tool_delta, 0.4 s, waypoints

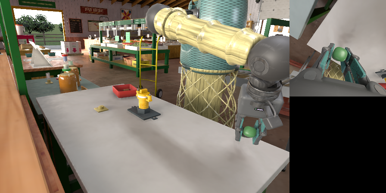R 289 249 446, 16 91 38, -92 0 40, 30. Camera 331, 0 32 95, 100 -2 0

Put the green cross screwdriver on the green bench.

R537501527501531500494
